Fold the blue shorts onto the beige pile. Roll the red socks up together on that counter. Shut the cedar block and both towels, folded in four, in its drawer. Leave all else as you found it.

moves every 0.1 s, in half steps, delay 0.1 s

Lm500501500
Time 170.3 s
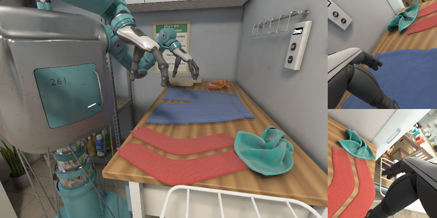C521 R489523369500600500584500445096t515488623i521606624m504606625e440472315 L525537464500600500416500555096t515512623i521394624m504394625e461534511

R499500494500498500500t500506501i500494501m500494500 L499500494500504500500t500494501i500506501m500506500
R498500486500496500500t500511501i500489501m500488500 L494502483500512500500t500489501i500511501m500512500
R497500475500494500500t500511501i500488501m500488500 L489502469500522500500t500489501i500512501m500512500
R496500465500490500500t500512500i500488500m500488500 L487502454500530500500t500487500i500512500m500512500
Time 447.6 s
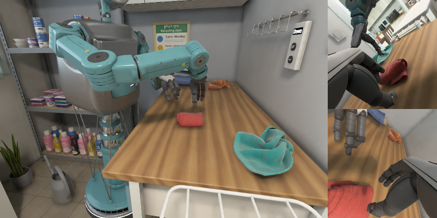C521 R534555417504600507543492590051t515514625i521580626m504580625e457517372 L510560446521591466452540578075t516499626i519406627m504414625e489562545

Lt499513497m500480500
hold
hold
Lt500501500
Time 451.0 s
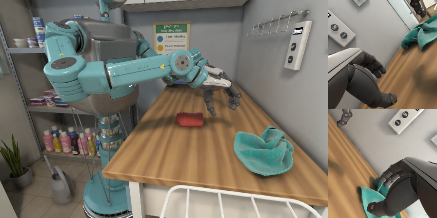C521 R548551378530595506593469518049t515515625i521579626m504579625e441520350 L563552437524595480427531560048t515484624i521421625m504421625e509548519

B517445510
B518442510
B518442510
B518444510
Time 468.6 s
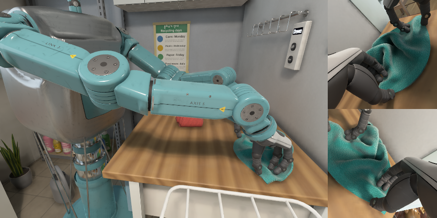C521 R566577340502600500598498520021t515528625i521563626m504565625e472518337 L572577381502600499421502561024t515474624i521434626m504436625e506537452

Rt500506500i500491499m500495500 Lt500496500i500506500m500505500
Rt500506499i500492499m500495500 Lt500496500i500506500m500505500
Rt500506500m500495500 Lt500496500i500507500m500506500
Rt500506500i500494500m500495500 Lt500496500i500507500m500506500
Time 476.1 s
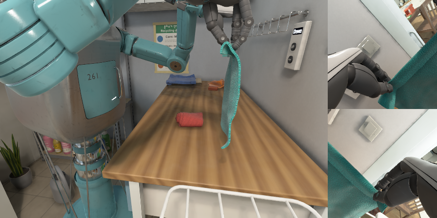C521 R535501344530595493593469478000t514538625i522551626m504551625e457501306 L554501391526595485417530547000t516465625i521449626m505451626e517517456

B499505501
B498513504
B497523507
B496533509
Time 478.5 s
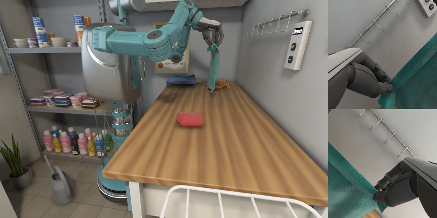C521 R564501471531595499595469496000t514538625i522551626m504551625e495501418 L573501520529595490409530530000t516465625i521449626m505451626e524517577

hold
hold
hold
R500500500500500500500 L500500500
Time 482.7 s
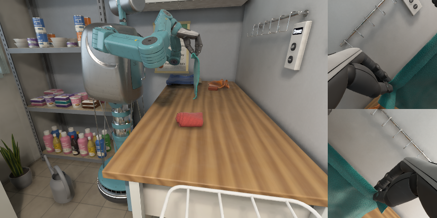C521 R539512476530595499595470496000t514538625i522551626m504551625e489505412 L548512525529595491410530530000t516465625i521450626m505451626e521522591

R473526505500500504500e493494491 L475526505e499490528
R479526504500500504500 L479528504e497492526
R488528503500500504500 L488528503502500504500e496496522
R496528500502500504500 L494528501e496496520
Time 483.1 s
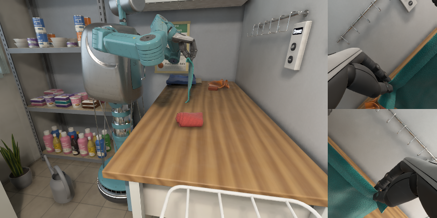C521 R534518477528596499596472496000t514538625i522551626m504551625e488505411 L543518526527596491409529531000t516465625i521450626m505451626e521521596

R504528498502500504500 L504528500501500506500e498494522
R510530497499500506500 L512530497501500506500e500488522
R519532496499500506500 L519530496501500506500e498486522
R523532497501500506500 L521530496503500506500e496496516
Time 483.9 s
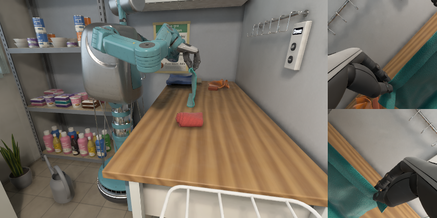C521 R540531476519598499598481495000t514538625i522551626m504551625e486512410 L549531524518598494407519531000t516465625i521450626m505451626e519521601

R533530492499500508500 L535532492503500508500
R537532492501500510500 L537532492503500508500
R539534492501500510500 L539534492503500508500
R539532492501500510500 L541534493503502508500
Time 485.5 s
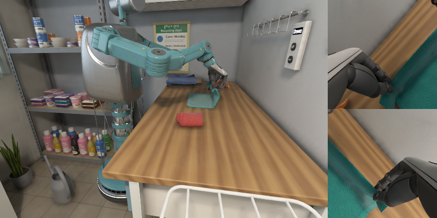C521 R573559470490599501599510496000t514537625i522550626m504551625e496517426 L582559518491600503406490532000t515465625i521450625m505452626e523522584

R533520494499500506500 L533522494503500506500
R525514495500500504500 L525514495502500504500
R512506497 L514506498
hold
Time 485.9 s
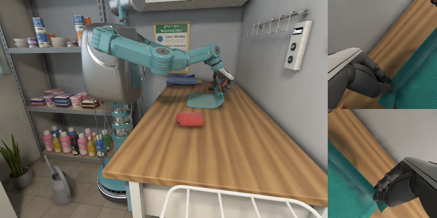C521 R578562469486599501599514496000t514537625i522550626m504551625e498516431 L587562517487599504406486532000t515465626i521450625m505452625e523520577

hold
hold
hold
R494494499500500498500 L492494503500500498500
R486484500501500494500 L483486504499500494500
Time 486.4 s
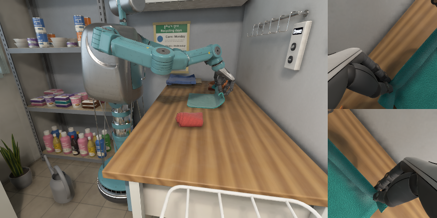C521 R578562469486599501599514496000t514537625i522550626m504551625e498516431 L587562517487599504406487532000t515465626i521450625m505452625e523520578

R473476503499500490500 L475478505497500492500
R465474504499500488500 L467474506495500489500
R461478506500500486500 L461476508495500487500
R459484505500500486500 L459484507495500487500
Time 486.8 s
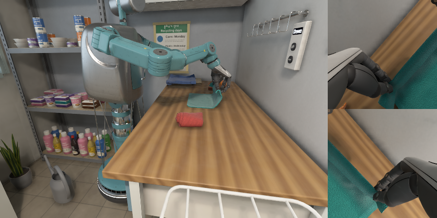C521 R573557469495600501600505496000t514537625i522550626m504551625e494518423 L582557518495600502405495532000t515465625i521450625m505452626e522523586

R457492507499500488500 L459492509495500489500
R455500507499500490500 L454500511497500490500
R453504509499500490500 L452504511497500490500
R451506509499500492500e475510475 L451506511497500492500
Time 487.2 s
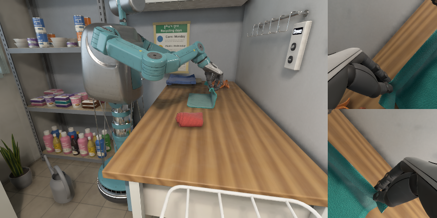C521 R564556471504600500600496495000t514538625i522551626m504551625e488521417 L573556520504600499405504532000t515465625i521450626m505451626e518528594

R453506509499500492500e478508479 L452506511497500494500
R457510507501500494500e480510484 L457508509499500494500
R461514508 L463514508500500498500
R467518506500500504500 L465520506502500504500
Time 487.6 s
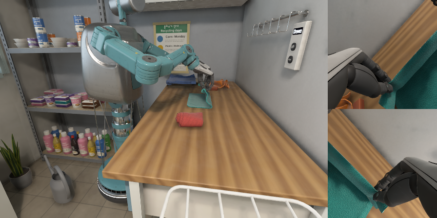C521 R554557473510600500599490495000t514538625i522551626m504551625e483523413 L563557522509600497406510532000t516465625i521450626m505451626e515531599

R469524507499500506500 L469524507501500506500
R471530507501500508500 L471528507503500506500
R475530505501500506500 L475530505503500506500
R479530504499500506500 L479530504501500506500
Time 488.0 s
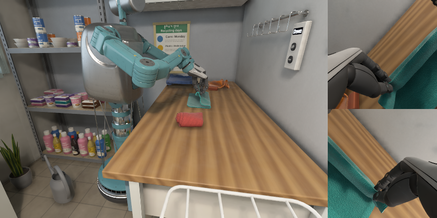C521 R547563474506600500600494495000t514538625i522551626m504551625e481526413 L556563523505600499405506532000t515465625i521450626m505451626e512534601

R483528504499500510500 L484528502503500508500
R488524503500500514500 L486526502505500513500
R490524501502500516500 L490524501504500515500
R492522501502500514500 L492522501504500515500
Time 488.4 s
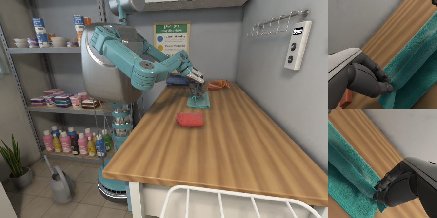C521 R544569475498600500600502495000t514538625i522551626m504551625e481528414 L552569523498600501405498532000t515465625i521450625m505452626e511536600

R496518502501500512500 L496518502505502513500e507494495
R498512502499500508500 L498512500503502508500
R500506500500500504500 L500506500502500504500
hold
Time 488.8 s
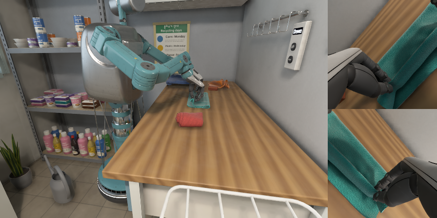C521 R543572475490600500599510495000t514537625i522550626m504551625e482528415 L551572524490599503406490532000t515465626i521450625m505452625e512535599

hold
hold
R504504500500498502500 L506502499500500502500
R508506499500498504500 L510506497502500504500
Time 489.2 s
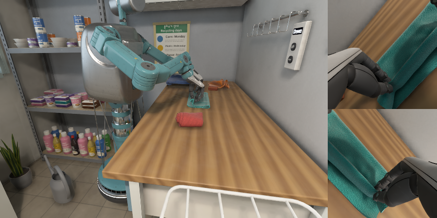C521 R543572475489599501599511495000t514537625i522550626m504551625e482528415 L552572523489599503406489532000t515465626i521450625m505452625e512535599

R512508499501498506500 L515508496
R512508499501500506500 L513506495502500502500
R508504499 L508504499
hold
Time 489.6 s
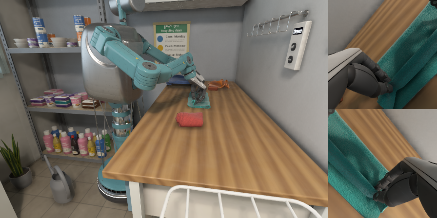C521 R545574475486599501599514496000t514537625i522550626m504551625e483528416 L554574523487599505406487531000t515465626i521450625m505452625e513535597

L500500500
hold
Rt506537481 Li497524487
Rt504525489i498486493m501497497 L500500500500500502500t503473488i499513493m500503496
Rt502500498i499507500m500513500 Lt500498497i500491500m499486500
Rt501483500i499521501m500523501 Lt499516499i499480500m499471502
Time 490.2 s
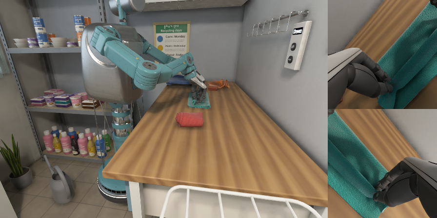C521 R545574475486599501599514496000t515538625i524551626m504552625e483528416 L554574523487599505406486531000t517465625i524450625m505451625e513535597

Rt500478500i498523500m500519500 Lt498520500i497474500m499475501
Rt500478500i497522498m500516500 Lt499521500i498478499
Rt500491500i499510499m500506500 Lt500508500i499490500
Ri499503500m500503500
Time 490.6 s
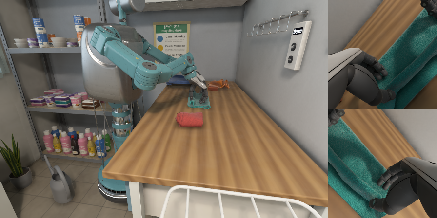C521 R545574475486599501599514496042t515517624i521575625m504575625e483528416 L554574523487599505406486531043t515483624i521424625m504425626e513535597

hold
Rt500501500 Lt500499500i500501500
L498500500
R498500500
L498498500
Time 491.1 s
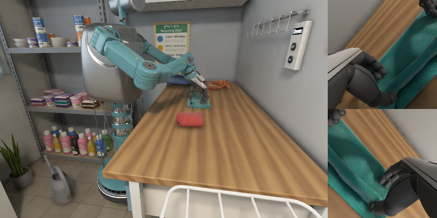C521 R545574475486599501599514496043t515517624i521576626m504576625e483528416 L554574523487599504406486531044t515482624i521424625m504424625e513535597

R498498500
hold
L498498502
R498500500498500500500
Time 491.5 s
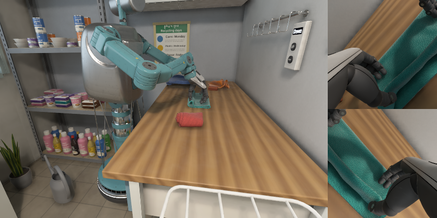C521 R544573475486599501599514496043t515517624i521576626m504576625e483528416 L554573523487599505406486531043t515482624i521424625m504424625e513535597

R498498500
L500500500
hold
L498498500
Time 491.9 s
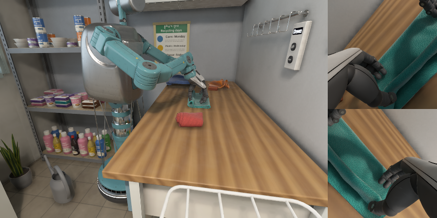C521 R544573475486599500599514496043t515517624i521576626m504576625e483528416 L553573523487599505406486531043t515482624i521424625m504424625e513535597

hold
hold
hold
R498494500500498498500 L500496500500502500500
R498488500500496496500 L500490500498504498500
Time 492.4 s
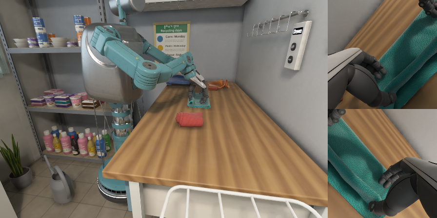C521 R544573475486599500599514496043t515517624i521576626m504576625e483528416 L553573523487599505406486532043t515482624i521424625m504424625e513535597

R498480500501496494500 L500482502496506496500
R498476500501494494500e499486488 L500478502497506494500
R498476500501494494500e497484488 L500476502499508494500
R498478498501492494500 L500476504499508494500
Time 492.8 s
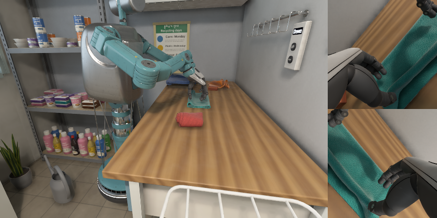C521 R544568475491600500600509500043t515517624i521576626m504576625e483526414 L553568523491600503407490537043t515482624i521424625m504424625e513533599

R498476496501488492500 L502476504497514494500
R498476496501484492500 L501478506495522493500
R496476496501482492500 L501476506495528493500
R495478493503480492500 L503476508496528496500
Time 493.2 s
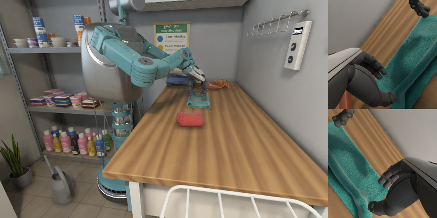C521 R543562474498600500599502513043t515517624i521576626m504576625e481523410 L554563525497600501415497552043t515482624i521424625m504424625e513531604

R495478491503480490500 L503476510496528496500
R495478489503480490500 L503478512494528495500
R493478489503480492500 L502480514494528495500
R493478489501480492500 L504480517494530495500
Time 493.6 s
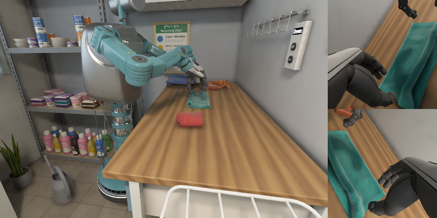C521 R542558472504600502596496528043t515517624i521576626m504576625e476521405 L554558527500600498428502569043t515482624i521424625m504424625e512528610

R493480487501480492500 L506478517495530493500
R494480485503482492500 L506480517497528494500
R493484487503484494500 L504484515496522496500
R495490491500488496500 L503488510496516498500
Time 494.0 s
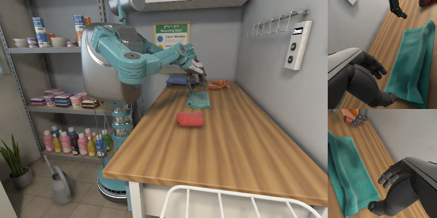C521 R541554469509600504592491538043t515517624i521576626m504576625e471518400 L555554530504600495441506581043t515482624i521424625m504424625e510525616

R498494496500494498500 L501494506
L502498502500502500500
hold
hold
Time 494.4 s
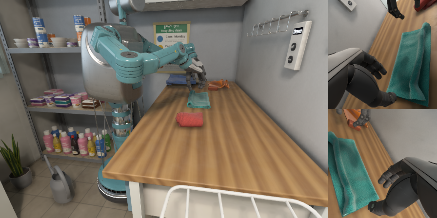C521 R541553469509599504591490541043t515517624i521576626m504576625e470518399 L556553531504600494444507583043t515482624i521424625m504424625e510524616

R502508518500506500500t500502500i500498500m500498500
R504514539500512500500t500505499i500496499
R507522561500518502500t500502500i500498500
R510526574500524502500t500506499i500495499m500498499e557530563
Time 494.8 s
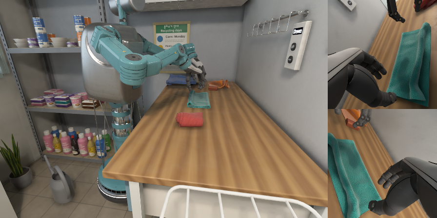C521 R542556476509600504594490534038t515521624i521573625m504574625e476522405 L556553531504600494444507583043t515482624i521424625m504424625e510524616

R510528576500526502500t500499500i500501500m500499500
R508526571498526502500
R507528563498526504500
R508528553500528502500
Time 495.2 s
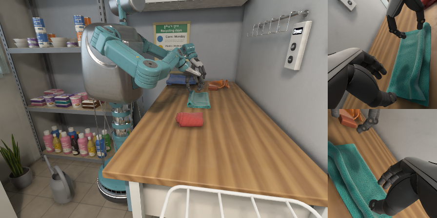C521 R544562491507600501599493515038t515520624i521573625m504573625e486528420 L556553531504600494444507582043t515482624i521424625m504424625e510524616

R505528543500528502500t500500501
R502524532500526502500
R502524520500522502500
R501526510500516502500
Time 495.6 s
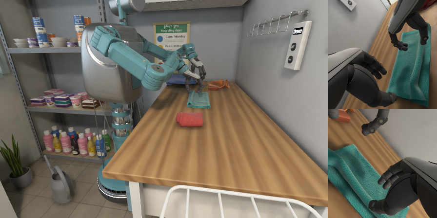C521 R544568498506600500600494496038t515520625i521574625m504573625e490533432 L556553531504600494444507582043t515482624i521424625m504424625e510524616

R502526502500508500500
R500526500
R500526500500500500500e496504500
R500524500
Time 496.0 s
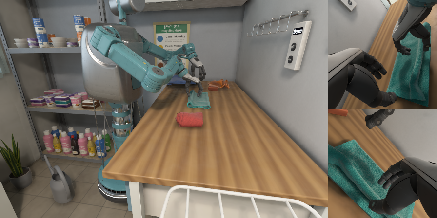C521 R544573499505600500600495492038t515520625i521574625m504573625e489535433 L556553531504600494444507582043t515482624i521424625m504424625e510524616

R500518498
R500512498
R500506500
hold
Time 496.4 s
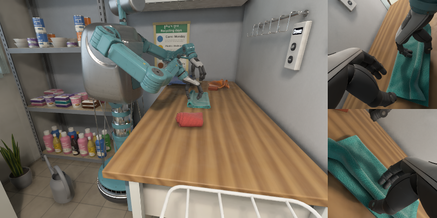C521 R545576499505600500600495492038t515520625i521574625m504573625e488536433 L556553531504600494444507582043t515482624i521424625m504424625e510524616

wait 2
Rt500506500i500496500m500495500
hold
Rt500506500i500496500m500495500
Rt500505500i500496500m500495500
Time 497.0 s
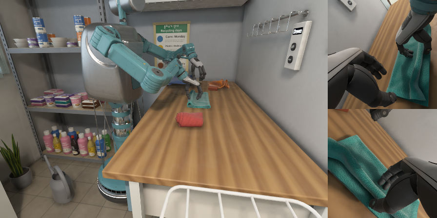C521 R545576499505600500600495492030t515525625i521570625m504569625e488536433 L556553531504600494444507582043t515482624i521424625m504424625e510524616

Rt500505500i500496500m500495500
Rt500505500i500496500m500495500
Rt500505500i500496500m500495500
Rt500505500i500496500m500495500
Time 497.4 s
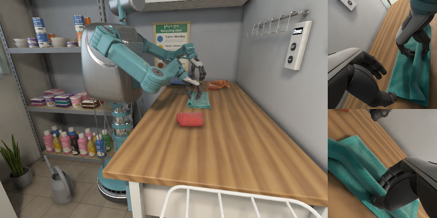C521 R545576499505600500600495492019t516531625i521566625m504564625e488536433 L556553531504600494444507582043t515482624i521424625m504424625e510524616

Rt500505500i500496500m500495500
Rt500505500i500495500m500494500
Rt499505500i500495500m500494500
Rt499505500i500495500m500494500
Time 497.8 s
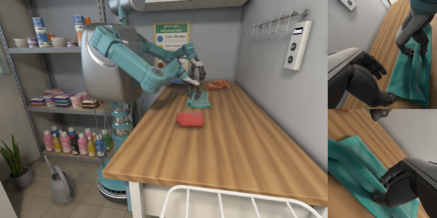C521 R545576499505600500600495492008t516536625i521561625m504558626e488536433 L556553531504600494444507582043t515482624i521424625m504424625e510524616

Rt500506499i500495500m500494499
Rt500507499i500495500m500493499
Rt500508499i500494500m500493499
Rt500504499i500493499m500497499
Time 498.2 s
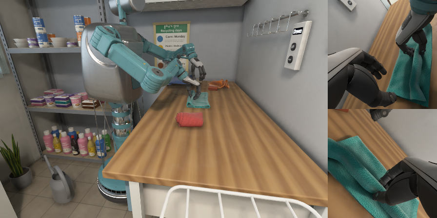C521 R545576499505600500600495492003t515537626i521557626m504554627e488536433 L556553531504600494444507582043t515482624i521424625m504424625e510524616

Ri500492499
Ri500491498
Rt501513496i500493497m501494497
Rt503527490i499485493m501490495
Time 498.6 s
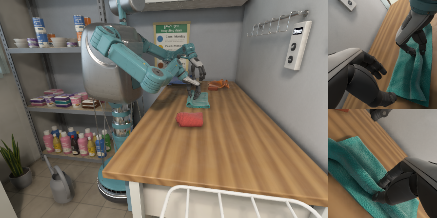C521 R545576499505600500600495492003t515535626i521553626m503553626e488536433 L556553531504600494444507582043t515482624i521424625m504424625e510524616

Rt505539481i498478488m501486493
Rt505541479i497475487m501485492
hold
hold
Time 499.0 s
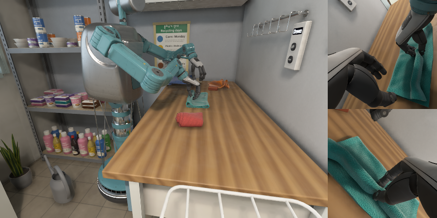C521 R545576499505600500600495492000t516539625i521554626m505551626e488536433 L556553531504600494444507582043t515482624i521424625m504424625e510524616

hold
hold
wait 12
R502496500499502506500
R506492501501502512500
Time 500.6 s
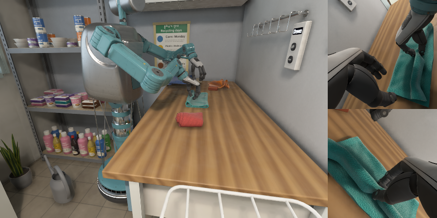C521 R544576499505600500600495492000t518539625i522554626m508551626e489536433 L556553531504600494444507582043t515482624i521424625m504424625e510524616

R508488499502502516500
R510484499502502522500
R510480499503502525500
R510480499503500525500
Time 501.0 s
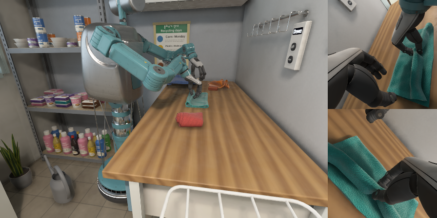C521 R546573499491600501599509490000t517538625i521554626m508551626e492533436 L556553531504600494444507582043t515482624i521424625m504424625e510524616

R510482499501500524500
R510482499501502526500
R510482501503502527500
R510482499503502525500
